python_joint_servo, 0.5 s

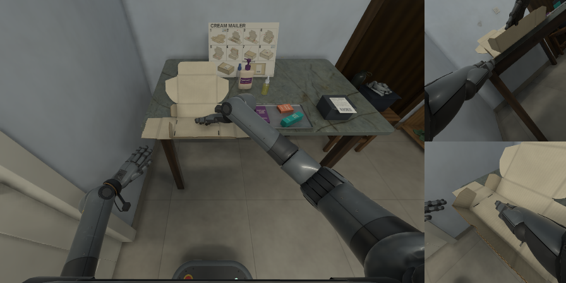R joints 44 20 -37 76 61 -68 27, 616 26 784, -42 39 -82, 87 43 -24, 28, tips 58 103 74, 33 143 97, 6 153 101, -22 144 97. L joints -20 13 5 110 59 -34 -46, 501 298 682, 48 -19 -85, -82 24 -52, 28, tips 57 -103 74, 33 -142 96, 6 -153 101, -22 -141 101. Torso joints 582. Base. Head 0 50. Camera 123 0 1333, 65 0 -76, 0 -100 0
right.servo_j([0.763, 0.343, -0.638, 1.327, 1.065, -1.182, 0.465])
right.gripper.move(0.028)
right.move_thumb(0.058, 0.103, 0.074)
right.move_index(0.033, 0.143, 0.097)
right.move_middle(0.006, 0.153, 0.101)
right.move_ring(-0.022, 0.144, 0.097)
left.servo_j([-0.346, 0.230, 0.088, 1.922, 1.030, -0.588, -0.801])
left.gripper.move(0.028)
left.move_thumb(0.057, -0.103, 0.074)
left.move_index(0.033, -0.142, 0.096)
left.move_middle(0.006, -0.153, 0.101)
left.move_ring(-0.022, -0.141, 0.101)
torso.move(0.582)
base.move(0.000, 0.000, 0.000)
head.move(0.002, 0.871)

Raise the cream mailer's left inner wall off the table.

right.servo_j([0.795, 0.316, -0.642, 1.229, 1.124, -1.228, 0.448])
right.move_middle(0.006, 0.152, 0.102)
right.move_ring(-0.020, 0.128, 0.112)
left.servo_j([-0.196, 0.231, 0.019, 1.691, 0.934, -0.389, -0.859])
left.move_middle(0.006, -0.154, 0.101)
left.move_ring(-0.021, -0.144, 0.097)
head.move(0.002, 0.869)
